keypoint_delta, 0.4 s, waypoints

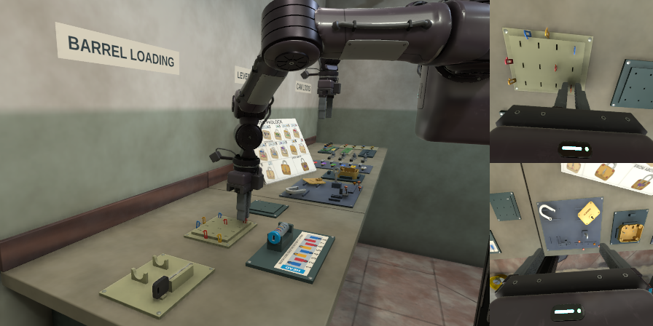R 294 38 1159, 0 100 0, 43 0 90, 110. L 3 289 786, -3 100 1, 44 0 90, 13. Base. Camera 325, 0 19 98, 100 -3 0

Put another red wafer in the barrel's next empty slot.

R500500500500500500500500500 L500500500494499488506499512
